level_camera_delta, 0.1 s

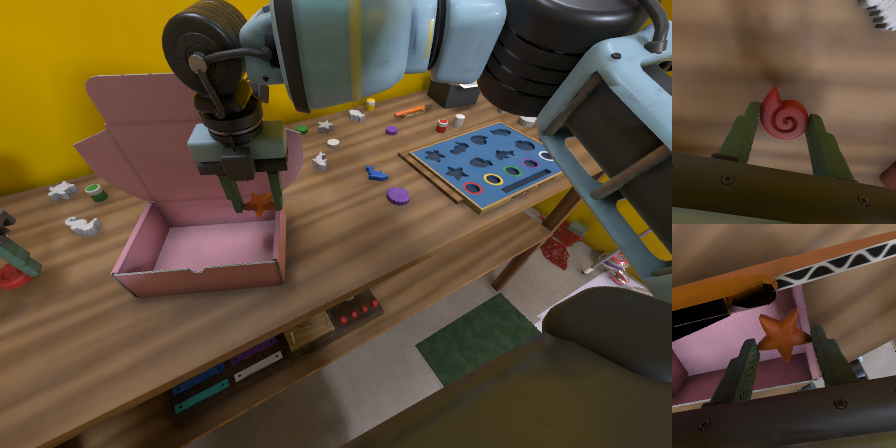R -120 292 309, 0 100 0, 100 0 9, 50. L -496 359 224, 0 100 0, 93 0 36, 44. Base. Head -24 48. Camera 405, 0 74 67, 100 0 0

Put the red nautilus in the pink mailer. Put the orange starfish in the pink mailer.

R462527496500500501495 L500479500500506500495 B500500500
